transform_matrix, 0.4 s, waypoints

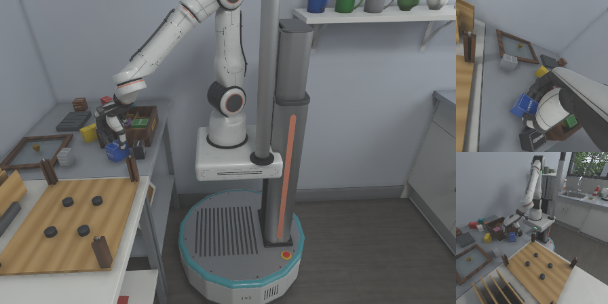R 481 82 848, -1 0 -100, 79 -61 -1, 45, tips 21 33 176, 33 99 178, 9 99 177, -14 57 92, -30 56 83. Base. Camera 100 1063 1441, -3 -83 -55, -100 5 -1
matrix: 0.612 0.791 -0.010 0.481 0.791 -0.612 -0.004 0.082 -0.010 -0.005 -1.000 0.848; gripper: 0.045; thumb: 0.021 0.033 0.176; index: 0.033 0.099 0.178; middle: 0.009 0.099 0.177; ring: -0.014 0.057 0.092; little: -0.030 0.056 0.083
base: 0.000 0.000 0.000

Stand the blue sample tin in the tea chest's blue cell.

matrix: 0.666 0.746 -0.007 0.477 0.746 -0.666 -0.004 0.063 -0.008 -0.002 -1.000 0.925; gripper: 0.029; thumb: 0.023 0.055 0.171; index: 0.033 0.088 0.176; middle: 0.008 0.089 0.175; ring: -0.014 0.058 0.085; little: -0.029 0.057 0.078
